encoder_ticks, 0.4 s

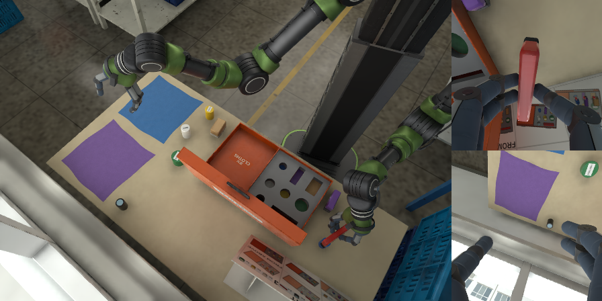R joints 47 39 93 -26 -79 -145, 504 -751 1209, 20 -28 -94, -4 95 -29, 85, tips 0 -52 145, 12 51 146, -12 51 146. L joints -29 15 90 -38 -87 -99, 577 17 946, 16 -12 -98, 62 79 0, 13, tips 0 15 144, 12 -16 146, -12 -16 146. Torso joints 725. Base. Camera 921 -260 1964, -43 -15 -89, -35 94 1
2581,2492,3105,1747,1148,401,85,0,-52,145,12,51,146,-12,51,146,1718,2219,3069,1618,1062,924,13,0,15,144,12,-16,146,-12,-16,146,725,0,0,2048

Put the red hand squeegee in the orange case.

2581,2492,3105,1747,1148,401,85,0,-52,145,12,50,146,-12,50,146,1690,2204,3086,1684,1160,782,0,0,4,140,12,-7,143,-12,-7,143,725,0,0,2048
